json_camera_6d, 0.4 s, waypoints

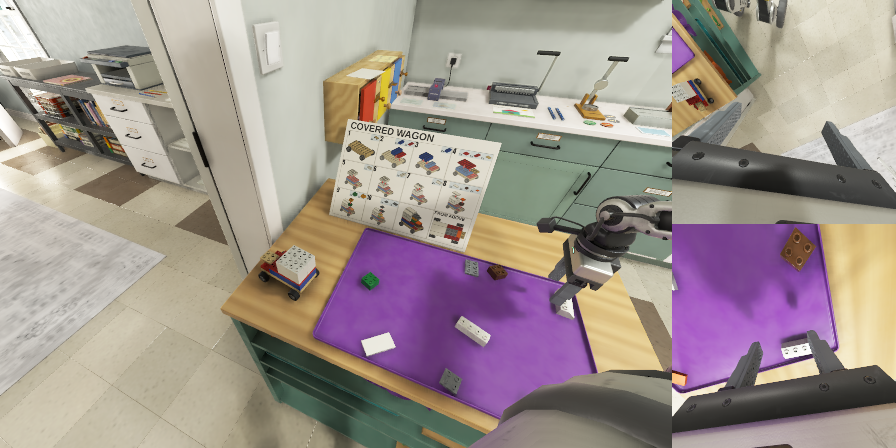R 484 138 574, -1 74 67, 49 -58 65, 61. L -395 41 159, 0 74 67, -91 27 -30, 110. Base. Head -24 42. Camera 559, 0 -74 -67
{"right": {"position": [0.484, 0.138, 0.574], "rotation": [-0.872, -0.333, 0.360, 0.490, -0.583, 0.648], "gripper": 0.061}, "left": {"position": [-0.395, 0.041, 0.159], "rotation": [0.407, 0.613, -0.678, -0.914, 0.273, -0.301], "gripper": 0.110}, "base": [0.000, 0.000, 0.000], "head": [-0.417, 0.735]}

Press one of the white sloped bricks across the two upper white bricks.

{"right": {"position": [0.531, 0.154, 0.583], "rotation": [-0.878, -0.323, 0.354, 0.479, -0.587, 0.653], "gripper": 0.061}, "left": {"position": [-0.395, 0.041, 0.159], "rotation": [0.407, 0.612, -0.678, -0.914, 0.273, -0.301], "gripper": 0.110}, "base": [0.000, 0.000, 0.000], "head": [-0.417, 0.734]}
